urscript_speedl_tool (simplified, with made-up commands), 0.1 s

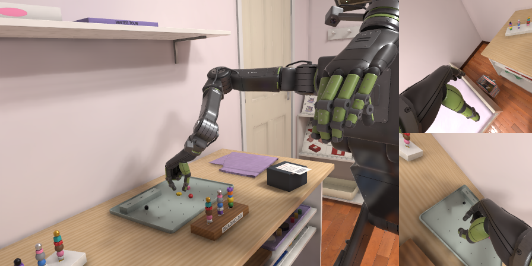R -97 403 976, 1 100 0, -94 1 35, 11, tips 15 28 124, 16 64 125, 6 43 74, -10 40 66, -22 39 59. L 213 107 459, 0 100 0, 85 0 53, 96, tips 15 12 123, 21 -106 124, 4 -106 125, -13 -107 122, -28 -104 102. Base. Camera 511, -2 22 97, 100 7 0

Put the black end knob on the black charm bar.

right: speedl(in_tool([-0.034, 0.269, 0.081, -0.02, 0.02, -0.55]), a=5)
right: rq_move(226)
right: set_thumb([0.000, 0.000, 0.000])
right: set_index([0.000, 0.000, 0.000])
right: set_middle([0.000, 0.000, 0.000])
right: set_ring([0.000, 0.000, 0.000])
right: set_little([0.000, 0.000, 0.000])
left: speedl(in_tool([0.003, -0.001, 0.000, 0.00, 0.00, 0.00]), a=5)
left: rq_move(0)
left: set_thumb([0.000, 0.000, 0.000])
left: set_index([0.000, 0.000, 0.000])
left: set_middle([0.000, 0.000, 0.000])
left: set_ring([0.000, 0.000, 0.000])
left: set_little([0.000, 0.000, 0.000])
set_base([0.000, 0.000, 0.00])
